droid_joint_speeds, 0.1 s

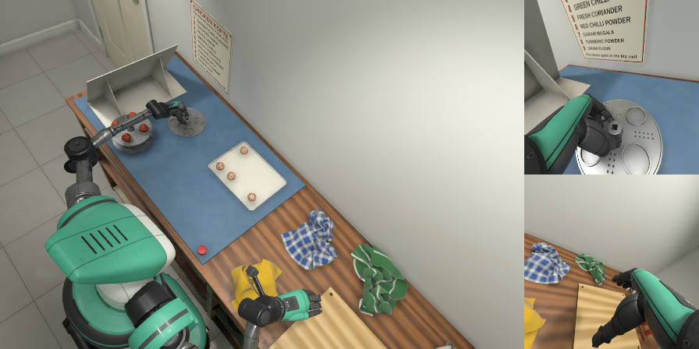R joints 106 98 -49 134 -101 98 -127, 379 -387 304, 21 -11 -97, 88 -41 24, 96, tips 15 -12 123, 21 106 124, 4 106 125, -13 107 122, -28 104 102. L joints 71 73 -61 74 68 -46 58, 633 535 37, 31 -30 -90, -71 -71 -1, 12, tips 15 -27 124, 15 -65 125, 6 -44 69, -10 -40 61, -21 -40 55. Torso joints 205. Base. Camera 67 -382 1354, 42 31 -85, 74 -66 13

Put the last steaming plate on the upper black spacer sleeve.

[0.01, 0.01, 0.00, 0.01, 0.01, 0.00, 0.00, 0.00, 0.000, 0.000, 0.000, 0.000, 0.000, 0.000, 0.000, 0.000, 0.000, 0.000, 0.000, 0.000, 0.000, 0.000, 0.000, 0.11, 0.32, 0.19, 0.30, 0.34, -0.31, -0.22, 1.00, 0.000, 0.000, 0.000, 0.000, 0.000, 0.000, 0.000, 0.000, 0.000, 0.000, 0.000, 0.000, 0.000, -0.006, -0.012, 0.000, 0.000, 0.000, 0.00]
